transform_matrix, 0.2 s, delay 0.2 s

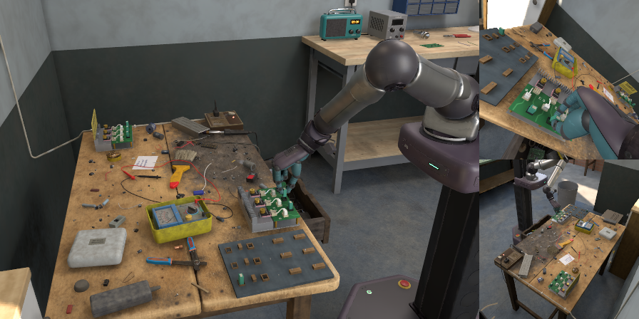R 470 -130 67, 5 0 -100, 100 -8 5, 0, tips 15 36 124, 16 55 126, 7 45 63, -10 43 56, -22 41 51. Base. Camera 860 867 714, -22 -86 -46, -97 25 -1
matrix: 0.076 0.996 0.048 0.470 0.997 -0.076 0.002 -0.130 0.005 0.048 -0.999 0.067; gripper: 0.000; thumb: 0.015 0.036 0.124; index: 0.016 0.055 0.126; middle: 0.007 0.045 0.063; ring: -0.010 0.043 0.056; little: -0.022 0.041 0.051
base: 0.000 0.000 0.000

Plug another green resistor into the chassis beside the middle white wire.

matrix: 0.076 0.995 0.059 0.469 0.997 -0.076 -0.001 -0.129 0.003 0.059 -0.998 0.058; thumb: 0.017 0.046 0.121; index: 0.018 0.044 0.122; middle: 0.007 0.044 0.064; ring: -0.011 0.043 0.056
